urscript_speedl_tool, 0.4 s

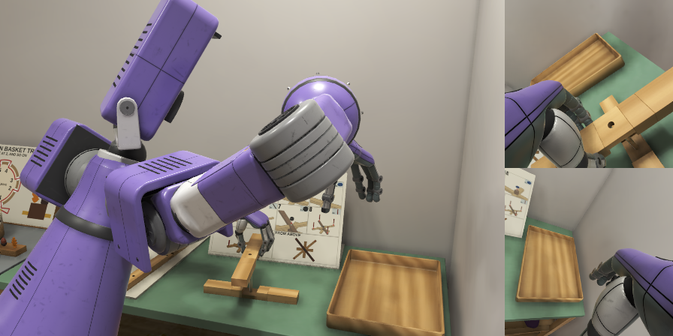R 182 318 935, 0 100 0, 76 0 65, 96, tips 15 -12 123, 21 106 124, 4 106 125, -13 107 122. L 3 581 1285, 0 100 0, -96 0 27, 34, tips 16 -21 124, 20 -70 125, 3 -69 125, -12 -68 122. Base. Camera 699, 0 26 97, 100 0 0

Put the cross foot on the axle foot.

speedl(in_tool([0.000, 0.000, 0.000, 0.00, 0.00, 0.00]), a=5) # right
rq_move(0) # right
set_thumb([0.000, 0.000, 0.000]) # right
set_index([0.000, 0.000, 0.000]) # right
set_middle([0.000, 0.000, 0.000]) # right
set_ring([0.000, 0.000, 0.000]) # right
speedl(in_tool([0.004, -0.009, 0.030, 0.00, 0.01, -0.02]), a=5) # left
rq_move(204) # left
set_thumb([0.000, 0.000, 0.000]) # left
set_index([0.000, 0.000, 0.000]) # left
set_middle([0.000, 0.000, 0.000]) # left
set_ring([0.000, 0.000, 0.000]) # left
set_base([0.000, 0.000, 0.000])
